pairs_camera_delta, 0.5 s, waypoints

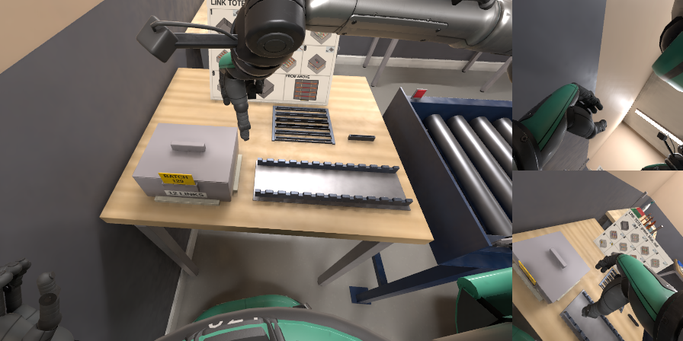R -34 -102 394, -2 59 81, -29 -78 56, 83, tips 15 -2 125, 24 96 126, 7 96 125, -10 40 66, -21 39 60. L -274 132 259, 34 -94 -7, 88 30 37, 21, tips 15 -29 124, 21 -64 126, 4 -65 125, -12 -65 122, -28 -67 110. Base. Head -10 49. Camera 484, 1 -59 -80

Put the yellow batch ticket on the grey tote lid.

R: position x=+43 y=-18 z=+6 rotation rx=-0.4 ry=-4.6 rz=-6.2 thumb thumb_x=+0 thumb_y=+0 thumb_z=+0 index index_x=+0 index_y=+0 index_z=+0 middle middle_x=+0 middle_y=+0 middle_z=+0 ring ring_x=+0 ring_y=+0 ring_z=+0 little little_x=+0 little_y=+0 little_z=-1 | L: position x=+0 y=+0 z=+0 thumb thumb_x=+0 thumb_y=+0 thumb_z=+0 little little_x=+0 little_y=+0 little_z=+0
